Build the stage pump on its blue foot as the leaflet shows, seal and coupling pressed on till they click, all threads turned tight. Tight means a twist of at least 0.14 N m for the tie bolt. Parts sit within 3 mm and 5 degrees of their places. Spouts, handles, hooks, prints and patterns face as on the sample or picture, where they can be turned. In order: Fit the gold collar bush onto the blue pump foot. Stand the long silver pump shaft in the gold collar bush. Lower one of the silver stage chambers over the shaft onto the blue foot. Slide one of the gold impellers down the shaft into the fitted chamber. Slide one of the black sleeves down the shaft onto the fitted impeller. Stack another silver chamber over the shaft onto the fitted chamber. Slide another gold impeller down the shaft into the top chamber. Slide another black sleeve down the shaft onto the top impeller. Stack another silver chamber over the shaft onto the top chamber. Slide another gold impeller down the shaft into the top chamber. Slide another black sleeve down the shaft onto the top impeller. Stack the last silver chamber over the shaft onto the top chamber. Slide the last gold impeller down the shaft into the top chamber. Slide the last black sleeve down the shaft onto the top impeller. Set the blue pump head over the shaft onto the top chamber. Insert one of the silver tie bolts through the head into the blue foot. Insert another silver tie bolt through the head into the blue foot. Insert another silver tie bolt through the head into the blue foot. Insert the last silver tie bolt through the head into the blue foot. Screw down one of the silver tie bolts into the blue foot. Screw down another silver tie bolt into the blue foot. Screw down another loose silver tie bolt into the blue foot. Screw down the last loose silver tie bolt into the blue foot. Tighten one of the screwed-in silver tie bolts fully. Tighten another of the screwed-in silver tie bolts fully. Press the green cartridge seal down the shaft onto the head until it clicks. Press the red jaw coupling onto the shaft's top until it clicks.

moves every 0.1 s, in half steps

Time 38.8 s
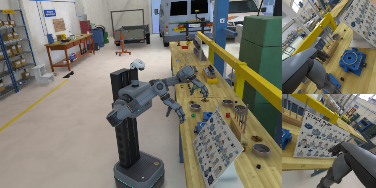C522 R544666545499600501580501440096t517487622i529606624m506607625r482607621e446664550 L603669634500600500420500560096t517513622i529394623m506393625r482393621e586664730

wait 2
Rr501490501
Rr504458495
Rr505437468
Rr504447448
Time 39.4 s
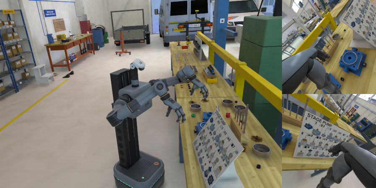C522 R544666545499600501580501440096t517487622i529606624m506607625r486566615e446664550 L603669634500600500420500560096t517513622i529394623m506393625r482393621e586664730

Rr501474453
hold
Rr500500492
Rr500500497
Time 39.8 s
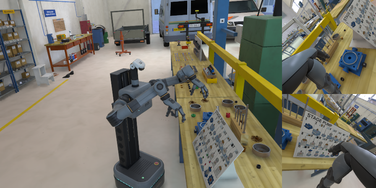C522 R544666545499600501580501440096t517487622i529606624m506607625r487540569e446664550 L603669634500600500420500560096t517513622i529394623m506393625r482393621e586664730

R500498500 L500498500
R500490500e500492500 L500492500e500492500
R500482500e500482500 L500482500e500482500
R500474500e498472501 L500472500e500472500
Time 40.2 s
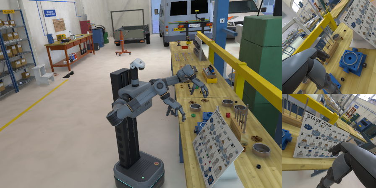C522 R544664545499600501580501440096t517487622i529606624m506607625r487540567e446662550 L603667634500600500420500560096t517513622i529394623m506393625r482393621e586662730

R498466501e500466500 L498466501e500466500
R498458501e500460500 L498458501e500460500
R501452502e504458499 L500450500e501456498
R500448500e504454501 L501448502e501454496
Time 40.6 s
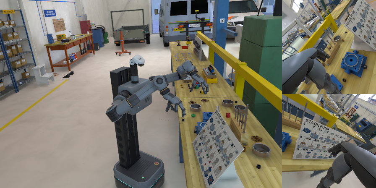C522 R544656545499600501580501440096t517487622i529606624m506607625r487540567e447654550 L603658634500600500420500560096t517513622i529394623m506393625r482393621e586653730

R500456500e502458499 L500456500e500458500
R500460500e500460500 L500460500e500458500
R500458500e500458500 L500458500e500458500
R500456500e500458500 L500456500e500458500
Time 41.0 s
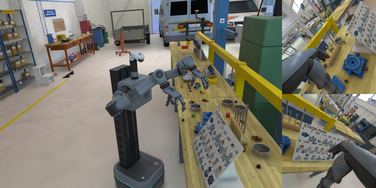C522 R544646545499600500580501440096t517487622i529606624m506607625r487540567e447644550 L603648634500600500420500560096t517513622i529394623m506393625r482393621e586644730

R498460501e498460501 L500460500e500460500
R500462500e500462500 L500464500e500464500
R500464500e500464500 L500464500e500464500
R500462500e500464500 L500462500e500464500
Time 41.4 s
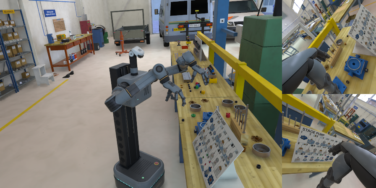C522 R544637545499600501580501440096t517487622i529606624m506607625r487540567e447636550 L603640634500600500420500560096t517513622i529394623m506393625r482393621e586636730

R500466500e500464500 L500464500e500464500
R500464500e500464500 L498464501e501464502
R500462500e498462501 L498464501e501462502
R498462501e498460501 L500462500e501462502
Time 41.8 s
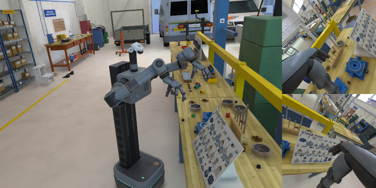C522 R544629545499600501580501440096t517487622i529606624m506607625r487540567e447628550 L603632634500600500420500560096t517513622i529394623m506393625r482393621e586628730

R498458501e500460500 L500458500e500460500
R500458500e500460500 L500458500e500460500
R500462500e500460500 L500460500e500460500
R500460500e500460500 L501460502e500460500
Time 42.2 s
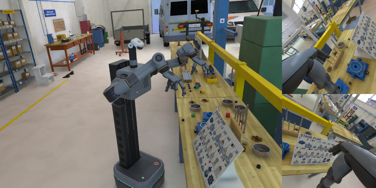C522 R544621545499600501580501440096t517487622i529606624m506607625r487540567e447619550 L603623634500600500420500560096t517513622i529394623m506393625r482393621e586619730

R500460500e500460500 L500462500e501460502
R501458502e500458500 L500458500e500458500
R501458502e500458500 L498458501e500458500
R500456500e500458500 L498456501e500458500
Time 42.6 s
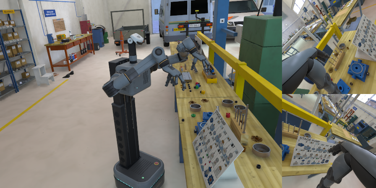C522 R544612545499600501580501440096t517487622i529606624m506607625r487540567e447610550 L603614634500600500420500560096t517513622i529394623m506393625r482393621e586610730

R500460500e498460501 L500460500e500460500
R498464501e498464501 L500464500e500462500
R498464501e500464500 L500464500e500464500
R500462500e500462500 L500462500e500462500
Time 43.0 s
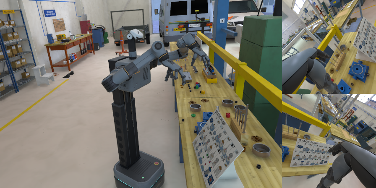C522 R544604545499600501580501440096t517487622i529606624m506607625r487540567e447602550 L603606634500600500420500560096t517513622i529394623m506393625r482393621e586602730

R500462500e500462500 L500462500e500462500
R500466500e498464501 L501466502e501464502
R500472500e496464499 L501472502e499464504
R500480500e496474499 L500480500e499474504
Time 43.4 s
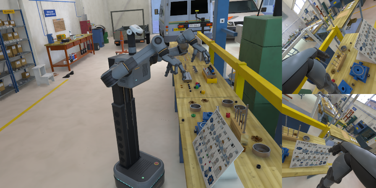C522 R544596545499600501580501440096t517487622i529606624m506607625r487540567e446594550 L603599634500600500420500560096t517513622i529394623m506393625r482393621e586594730

R500490500e498486501 Le499486504
L500498500
R500498500
hold
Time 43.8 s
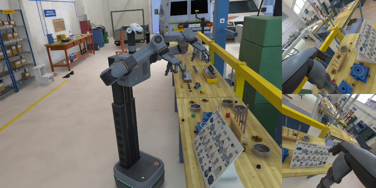C522 R544595545499600501580501440096t517487622i529606623m506607625r487540567e446593550 L603598634500600500420500560096t517513622i529394623m506393625r482393621e586592731

hold
L498498501
B503500500
B512500500
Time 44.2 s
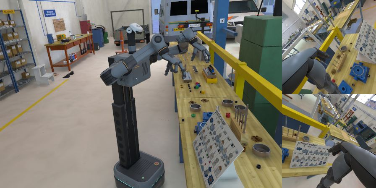C522 R544595545499600500580501440096t517487622i529606624m506607625r487540567e446592550 L603597634500600500420501560096t517513622i529394623m506393625r482393621e587592730

B525500500
B537500500
B546500499
B553500499
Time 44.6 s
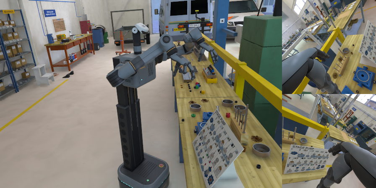C522 R558595535499600500580501440096t517487622i529606623m506607625r487540567e458592541 L617597624500600500420501560096t517513622i529394623m506393625r482393621e598592722

B558500499
B560500499
B559500499
B556500499
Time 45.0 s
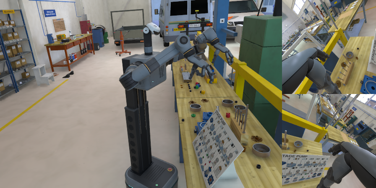C522 R578595519499600501580501439096t517487622i529606623m506607625r487540567e478592526 L637597608500600500420500560096t517513622i529394623m506393625r482393621e618592706

B551500500
B543500500
B532500500
B520500500
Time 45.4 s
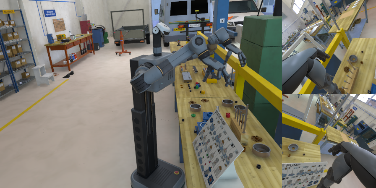C522 R593596508499600501579502439096t517487622i529606623m506607625r487540567e492592515 L652598597500600500420500560096t517513622i529394623m506393625r482393621e633592695

hold
B501500505
B499500514
B500500526
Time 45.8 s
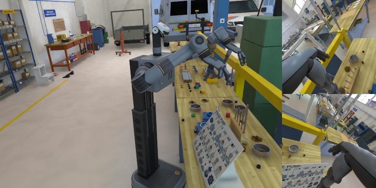C522 R594595510500600500581501441096t517487622i529606623m506607625r487540567e496592513 L651597601501600500419501558096t517513622i529394623m506393625r482393621e634592695

R508502500 L506502500 B500500537
L509504502 B500500546
B500500554
L499498506 B500500561
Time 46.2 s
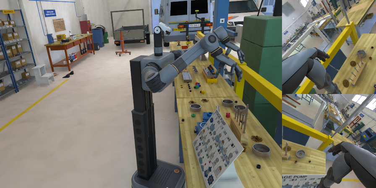C522 R614596523499600501588501453096t517487622i529606623m506607625r487540567e513593512 L658598620500600500411500546096t517513622i529394623m506393625r482393621e627592710

R497496506 B500500567
B500500573
B500500578
B500500581
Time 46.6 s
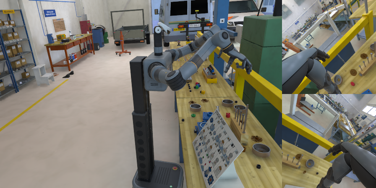C522 R637595548499600500596501474096t517487622i529606623m506607625r487540567e541592515 L659597652500600500403500525096t517513622i529394623m506393625r482393621e610592732

B500500582
L497500504 B500500582
B500500581
B500500578
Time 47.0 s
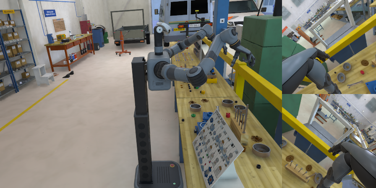C522 R657595580499600500600501498096t517487622i529606623m506607625r487540567e571592525 L652597687500600500400500501096t517513622i529394623m506393625r482393621e585592753

B500500574
B500500568
L502500496 B500500562
R499500497 B500500554
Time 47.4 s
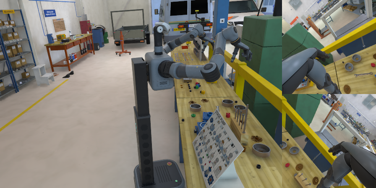C522 R666595609499600500598501517096t517487622i529606623m506607625r487540567e594592539 L641598713500600500402500482096t517513622i529394623m506393625r482393621e561592765

L499498497 B500500546
B500500537
R498500496 B500500527
L501500496 B500500516
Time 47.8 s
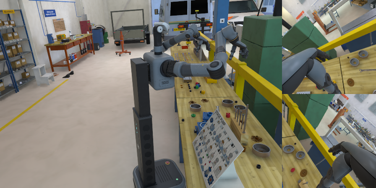C522 R669595625499600499596501527096t517487622i529606623m506607625r487540567e606592549 L633597726500600500404500472096t517513622i529394623m506393625r482393621e547592769

R500500493 L502500494 B500500506
hold
hold
R500500500
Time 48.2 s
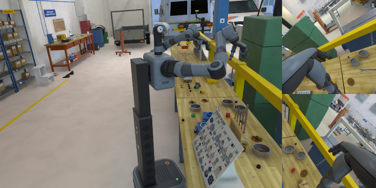C522 R669595625499600500596501528096t517487622i529606623m506607625r487540567e606592549 L633597725500600500404500471096t517513622i529394623m506393625r482393621e546592770

hold
hold
R505506494500498500500t500505502i499495501m500494500
R512516484500494500500t500511502i499489501m500489500
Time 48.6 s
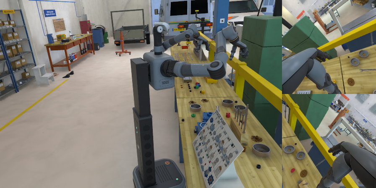C522 R670596624499600500596501529096t517489623i529603624m506604625r487540567e606593549 L633597726500600500404500471096t517513622i529394623m506393625r482393621e546592770

R523534470500490500500t500511502i499489501m500488500
R535548458500486500500t500510500i499488500m500488500
R543562447500482500500t500510500i499488500m500488500
R548568441500478500500t500510500i499489500m500488500
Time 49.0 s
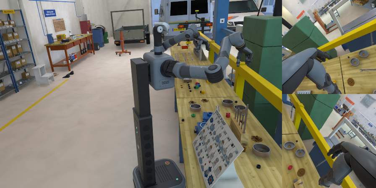C522 R677607615499600500592501540068t517503624i527587625m506588625r487540567e602596544 L633597726500600500404500471096t517513622i529394623m506393625r482393621e546592770

R552572439500478500500t500512500i499489500m500488500
R552572439501478498500t500511500i499489500m500488500
R549570439501478498500t500510500i500495500m500495500
R545572439500478500500t500503500i500496500m500495500
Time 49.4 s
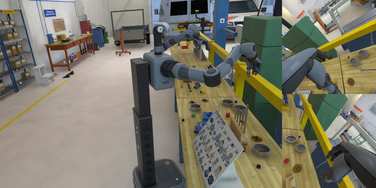C522 R688623602499600500584501555044t517516624i526576625m506577625r487540567e598601540 L633597726500600500404500471096t517513622i529394623m506393625r482393621e546592770

R536574440498478499500t500508499i500495499m500495499r500500499
R526578437498478499500t500500499i500498500m500498500r500501500
R512580436498478499500t500503500i500498500m500498500
R502582436500476500500i500501500m500501500
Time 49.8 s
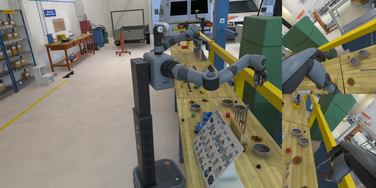C522 R693640588499600500573501568039t517518623i526574625m506574624r487541567e595606539 L633597726500600500404500471096t517513622i529394623m506393625r482393621e546592770

R496582436500476500500t500501500m500501500e481516488
R494584435500478500500i500501500r500499500
R494584435498478499500
R494586435498478499500
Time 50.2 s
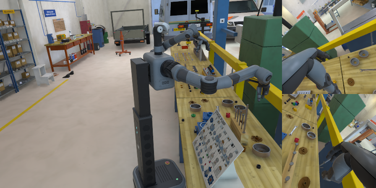C522 R692658574500600500560500580039t517519623i526574625m506575624r487540567e592611537 L633597726500600500404500471096t517513622i529394623m506393625r482393621e546592769

R493586437500478500500
R490584437500476500500
R481580440500476500500
R470578441497478500500
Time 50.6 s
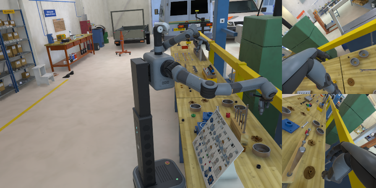C522 R688676561500600501546500589039t517519623i526575625m506575624r487540567e593618539 L633597726500600500404500471096t517513622i529394623m506393625r482393621e546592770

R456576446497478500500
R446572448500476500500
R439572451500476500500
R439572451500478500500e479514491
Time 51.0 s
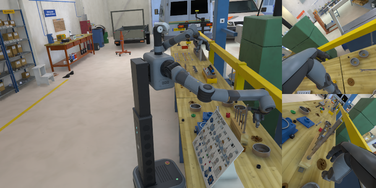C522 R677692550500600500530500595039t517519623i526575625m506575624r487540567e589624538 L633597726500600500404500471096t517513622i529394623m506393625r482393621e546592769

R439572451500478500500
R439570451500478500500
R445564457499480502500
R452554463497482500500
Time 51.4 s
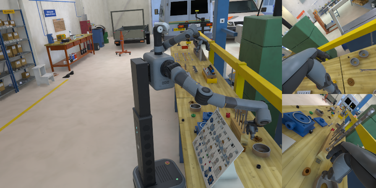C522 R664706540500600500515500599039t517519623i526575625m506575624r487540567e585628537 L633597725500600500404500471096t517513622i529394623m506393625r482393621e546592769

R467538474498486499500
R479524484500492500500
R492510494
hold
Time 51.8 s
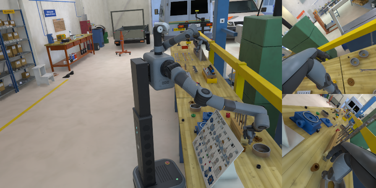C522 R660711537500600500510500600039t517519623i526575625m506575624r487540567e585630538 L633597726500600500404500471096t517513622i529394623m506393625r482393621e546592769

hold
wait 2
R496506499
R490512497
R482524497499500502500
